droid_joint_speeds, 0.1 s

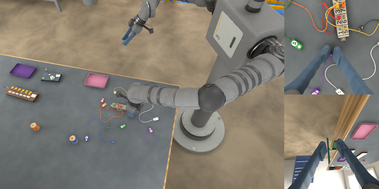R joints 61 63 -58 125 85 -110 105, 551 -330 176, 55 -15 -82, 25 97 0, 24. L joints 97 18 -125 74 -89 59 -17, 638 92 22, 11 -13 -98, -77 -63 0, 7. Camera 730 610 1016, -16 -52 -84, -95 31 -2

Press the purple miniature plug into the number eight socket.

[0.00, 0.00, 0.00, 0.00, 0.00, 0.00, 0.00, 0.80, 0.05, -0.09, -0.08, 0.02, -0.16, -0.02, 1.22, 0.94]
